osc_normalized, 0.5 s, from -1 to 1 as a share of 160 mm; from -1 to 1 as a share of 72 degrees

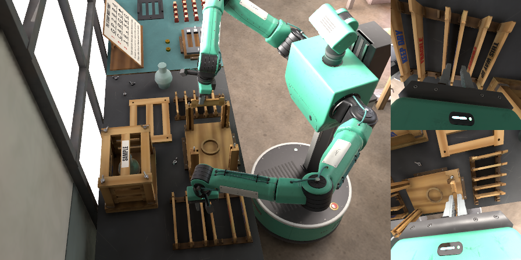R 553 -152 216, 13 -4 -99, -28 -96 0, 8. L 710 260 93, 1 -1 -100, 96 -27 1, 24. Base. Camera 980 956 1472, -21 -60 -77, -93 36 -2

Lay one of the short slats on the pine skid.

[0.000, 0.002, -0.191, 0.000, 0.000, 0.000, 0.99, 0.000, 0.000, 0.000, 0.000, 0.000, 0.000, 0.56, 0.000, 0.000, 0.000]
